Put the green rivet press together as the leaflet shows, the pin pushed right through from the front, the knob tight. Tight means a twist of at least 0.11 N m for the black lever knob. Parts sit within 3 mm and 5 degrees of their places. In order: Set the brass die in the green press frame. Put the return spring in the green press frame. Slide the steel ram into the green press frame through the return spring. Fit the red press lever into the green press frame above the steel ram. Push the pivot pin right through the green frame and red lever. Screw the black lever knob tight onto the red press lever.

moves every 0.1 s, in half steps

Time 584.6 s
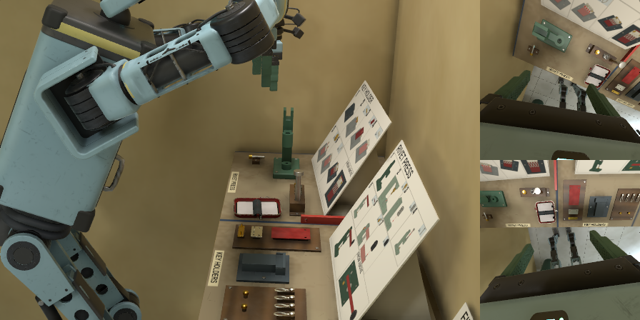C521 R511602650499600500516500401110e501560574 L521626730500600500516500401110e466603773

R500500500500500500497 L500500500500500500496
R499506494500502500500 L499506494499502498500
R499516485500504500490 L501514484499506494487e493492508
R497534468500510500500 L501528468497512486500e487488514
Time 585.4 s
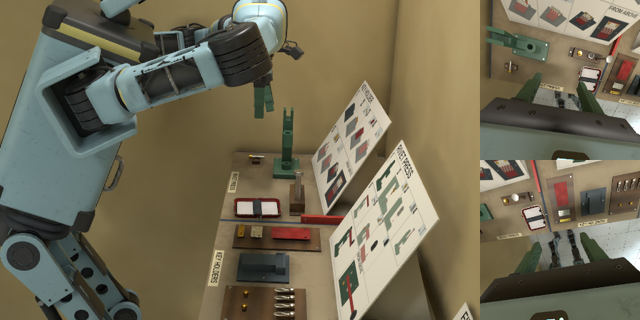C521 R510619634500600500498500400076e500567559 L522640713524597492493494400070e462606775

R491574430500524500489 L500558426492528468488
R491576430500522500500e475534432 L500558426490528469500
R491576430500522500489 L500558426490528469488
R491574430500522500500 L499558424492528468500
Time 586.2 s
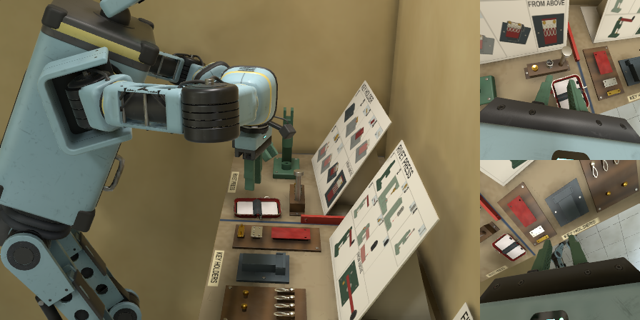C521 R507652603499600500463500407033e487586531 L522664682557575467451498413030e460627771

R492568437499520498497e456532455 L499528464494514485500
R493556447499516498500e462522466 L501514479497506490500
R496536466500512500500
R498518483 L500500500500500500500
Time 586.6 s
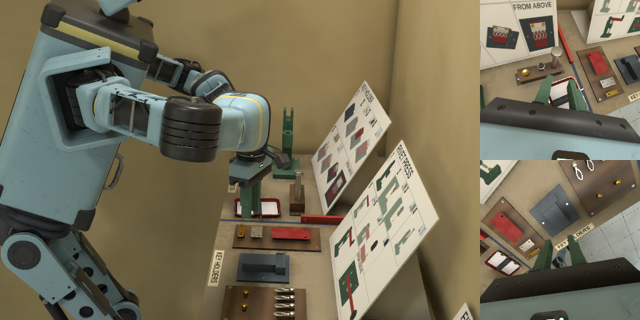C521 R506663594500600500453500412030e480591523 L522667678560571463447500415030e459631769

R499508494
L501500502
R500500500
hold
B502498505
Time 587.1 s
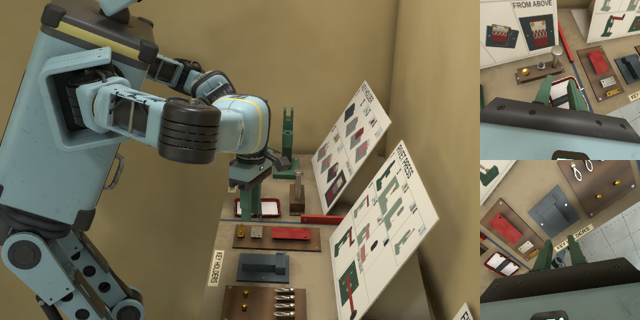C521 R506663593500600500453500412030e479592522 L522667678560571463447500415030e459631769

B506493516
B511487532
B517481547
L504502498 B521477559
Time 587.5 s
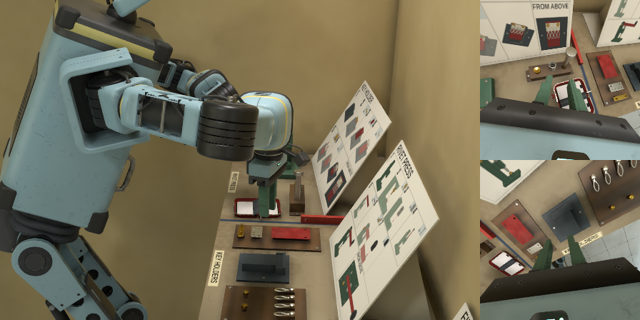C521 R518663600500600500463500407030e495592525 L525667686564571470457500410030e453631769

B524474565
B525473568
B524474567
B522476562
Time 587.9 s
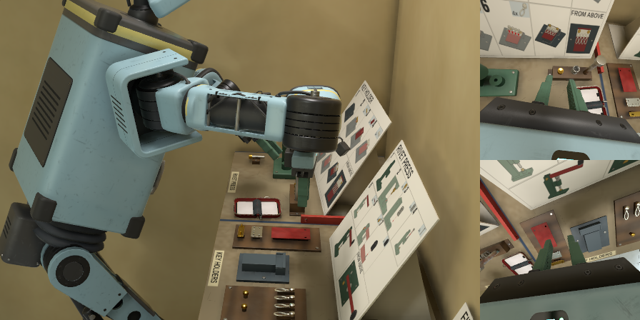C521 R538663614500600500483500401030e531592537 L528667700568571484476500403030e440631767

B519480552
B515485540
B509490525
hold
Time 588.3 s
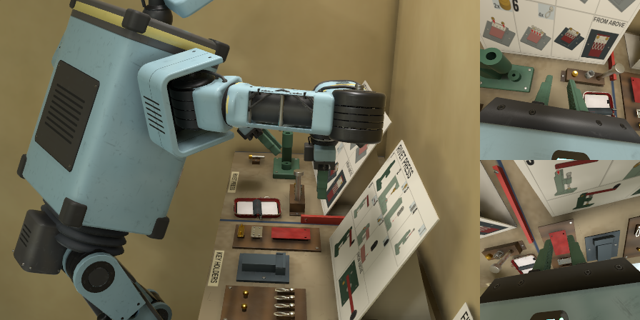C521 R548664624499600500493500400030e552592548 L528667708569571491487500401030e433631765

hold
hold
hold
hold
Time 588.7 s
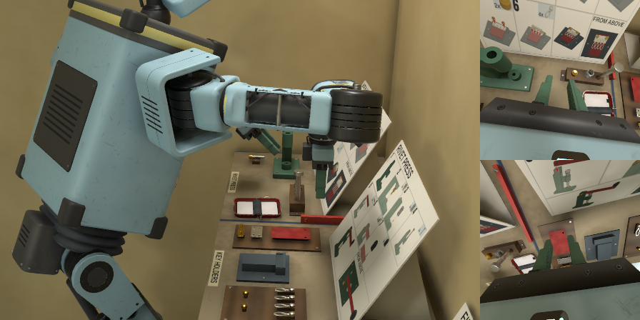C521 R547663624500600500493500400030e551592548 L528667708570571491487500401030e433631765

hold
hold
hold
L503506494499504498500
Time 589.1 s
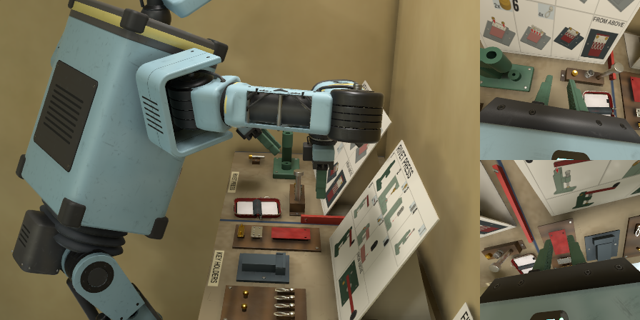C521 R547663624500600500493500400030e552592548 L528667708570571491487500401030e433631765

L507512487499508494500
L514522475496512488500
L518528466495518482500
L520532460494522480500
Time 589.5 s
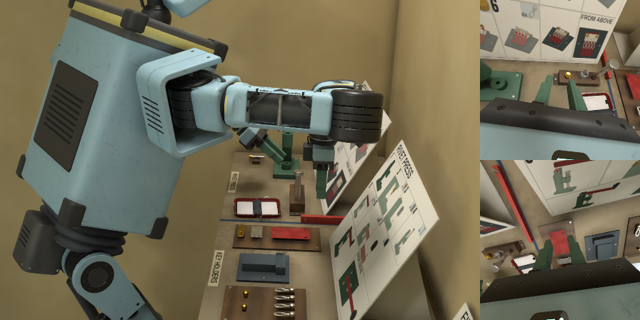C521 R547663624500600500493500400030e552592548 L531673702575564481475500403030e432635763

L519532463495520482500
L515526472495516487500
L509516482497510490500
hold
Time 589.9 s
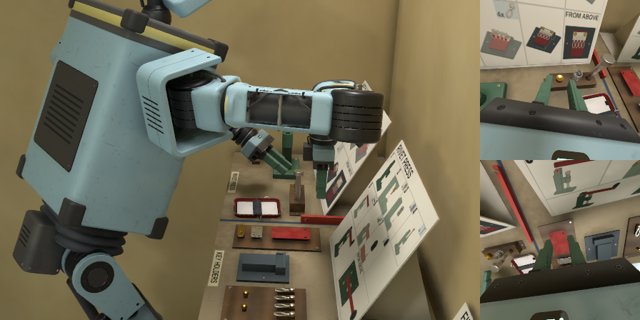C521 R547663624500600500493500400030e552592548 L534678696578556471465500406030e432639760

hold
hold
L507510496
L518522491
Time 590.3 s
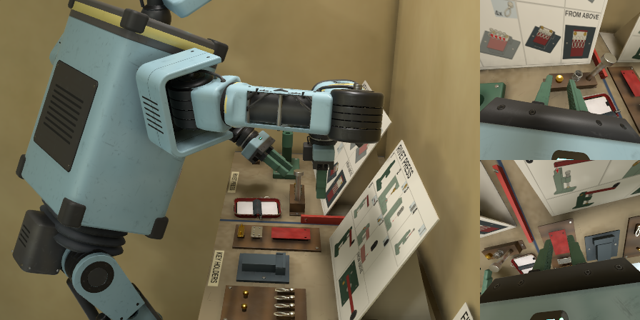C521 R547663624500600500493500400030e552592548 L535679696578556471465500406030e432640760

L525530487
L529532487500500500497
L526528489
L520520492
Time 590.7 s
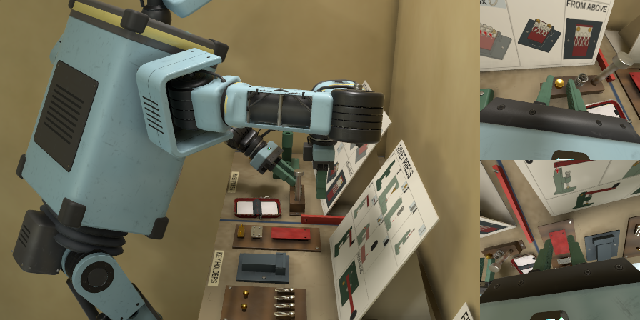C521 R547663624500600500493500400030e552592548 L541685693578556471465500406027e437644755

L513512495
L505506497
hold
hold
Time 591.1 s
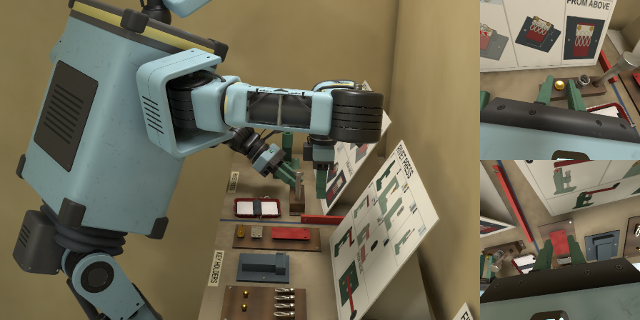C521 R547663624500600500493500400030e552592548 L542686693578556471465500406027e439645754

L500500500500500500473
hold
hold
hold
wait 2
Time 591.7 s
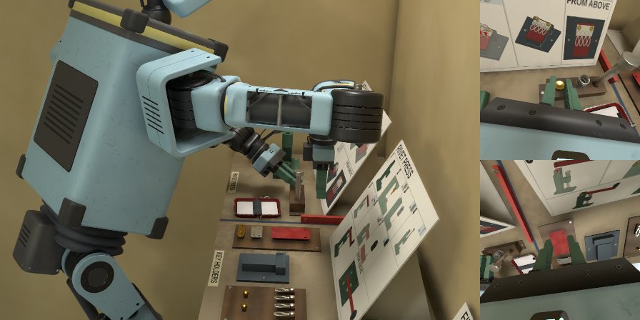C521 R547663624500600500493500400030e552592548 L542686693578556471465500406016e439645754

L500490500
L499480503
L497470508
L492466520500498500500
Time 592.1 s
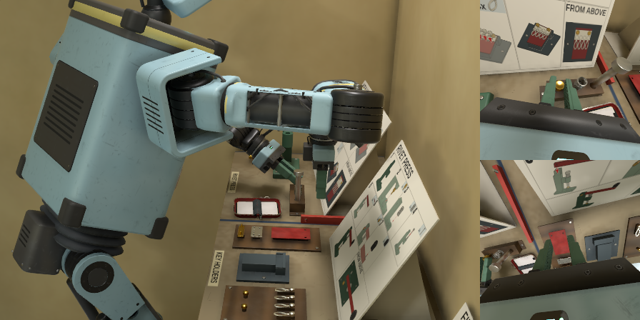C521 R547663624500600500493500400030e552592548 L542683693578556471465500406016e439643755

L480478553500494500500
L467494580500490500500
L461502595500488500500
L462502596500488500500
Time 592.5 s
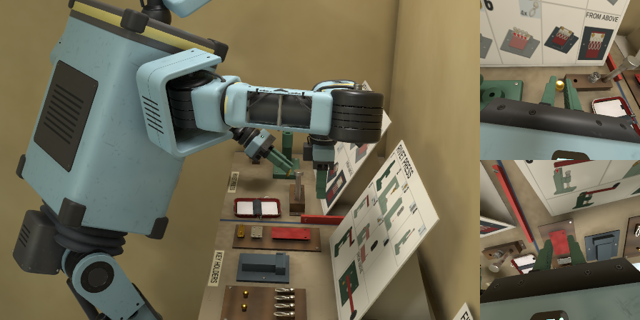C521 R547663624500600500493500400030e552592548 L535680709579556477472500404016e428638762

L465502593500488500500
L473502586500488500500
L492502576500488500500
L515502562500490500500
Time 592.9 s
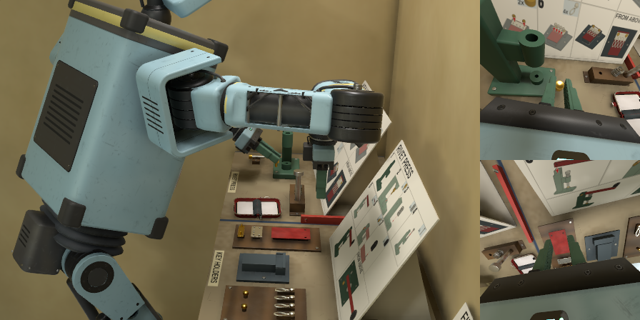C521 R547663624500600500493500400030e552592548 L529680727581556484480500402016e416633767

L531502547500490500500
L538502534500492500500
L531500524500494500500
L519500515500496500500
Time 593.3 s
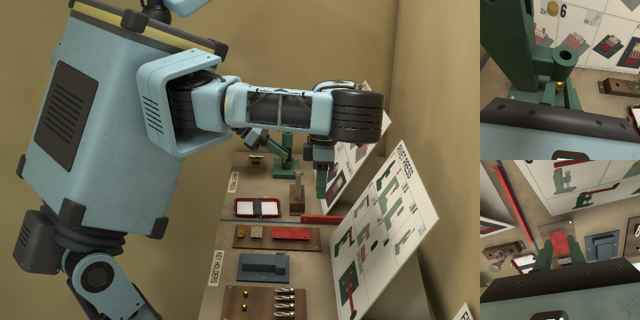C521 R547663624500600500493500400030e552592548 L536681736582556488486500401016e420632767

L508500507
hold
L500500500
hold
hold
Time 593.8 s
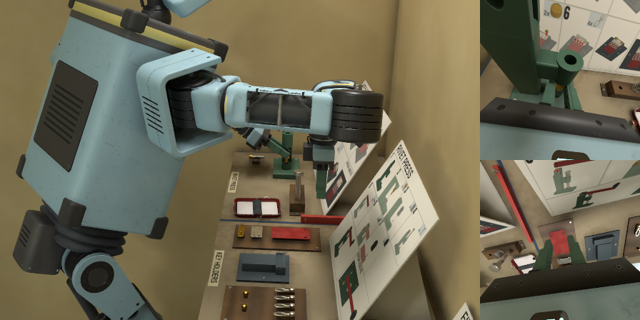C521 R547663624500600500493500400030e552592548 L537681737582556489487500401016e421632767

L501504502
L503508501
L502512499
L502512499
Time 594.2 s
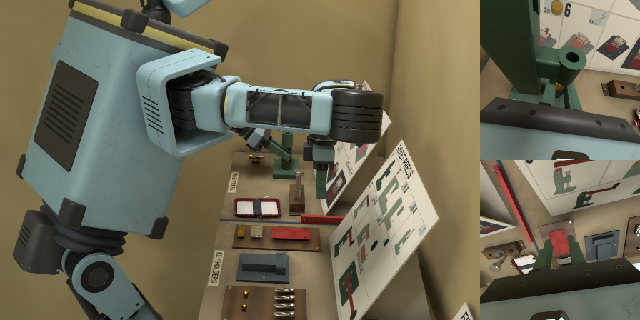C521 R547663624500600500493500400030e552592548 L538683737582556489487500401016e422633767

L500512500
L500510500
L500510500
L500510500
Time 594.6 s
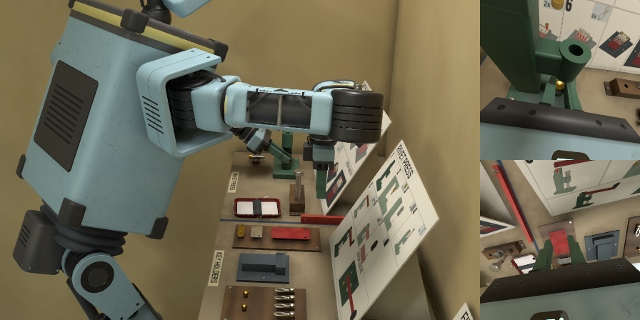C521 R547663624500600500493500400030e552592548 L538685737582556489487500401016e422634766

hold
hold
L498502501500500500512
hold
hold
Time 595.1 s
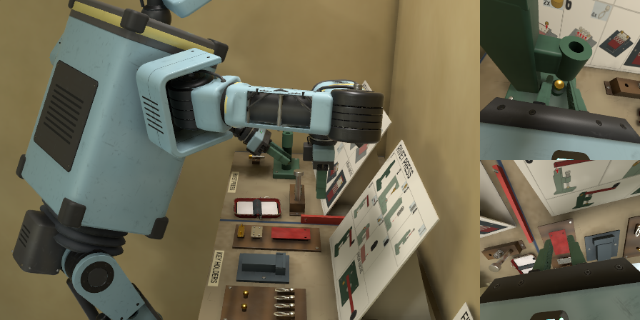C521 R547663624500600500493500400030e552592548 L537685737582556489487500401028e422634766

hold
L498500501
L487496500
L473490496
L462482484501500502500
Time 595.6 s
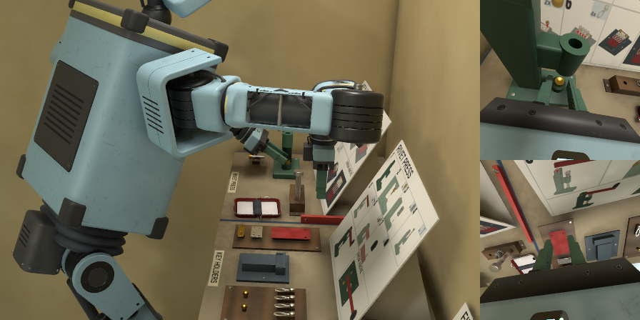C521 R547663624500600500493500400030e552592548 L534684736582556489487500401028e419634766

L461476464500502504500
L478476432501506506500
L497480409503508510503e541506492
L509482396504508512500e561510484
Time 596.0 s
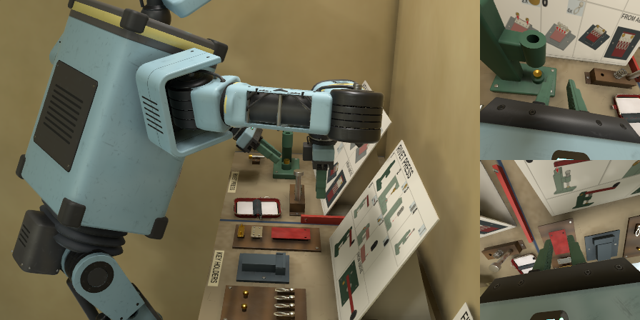C521 R547663624500600500493500400030e552592548 L530680723579560487484500401031e420634766

L510480393502508512500e568514475
L508480394501508511500e573514471
L509482396503508510500
L509482401503508510500
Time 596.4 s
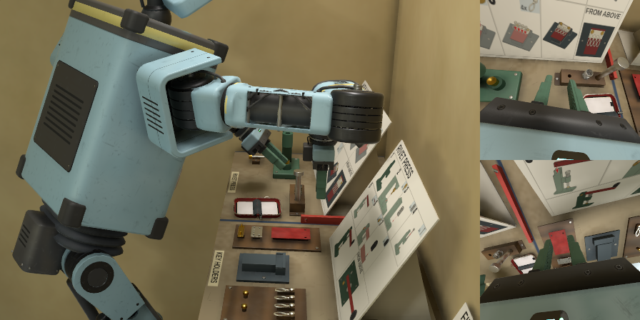C521 R547663624500600500493500400030e552592548 L533675700573566484478500402031e435637760

L507482406503506510503
L504488430502504508500
L503492458500504504500
L501496481
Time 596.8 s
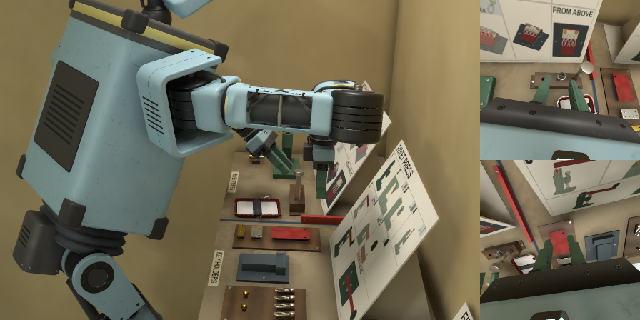C521 R547663623500600500493500400030e552592548 L534672684568571482474500403034e448639754

hold
hold
hold
hold
L505508497
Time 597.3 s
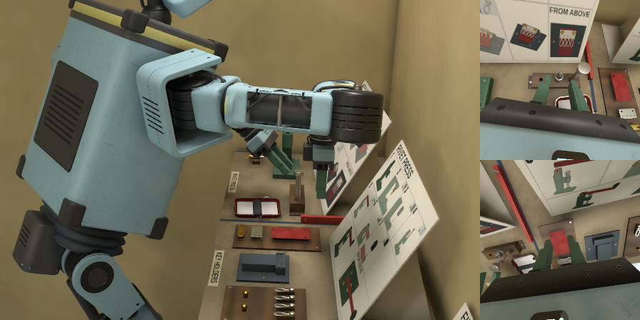C521 R547663624500600500493500400030e552592548 L534672684568571481474500403034e448639753

L512518496
L521530493
L528538492500500500497
L529538491500500500497
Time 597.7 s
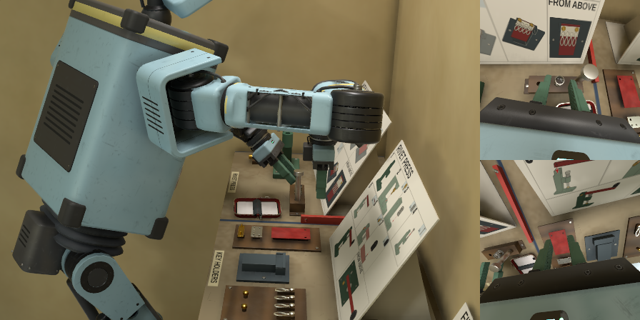C521 R547663624500600500493500400030e552592548 L539680682568571482474500403031e450641750

L526532493
L520526494
L516522496
L512512496
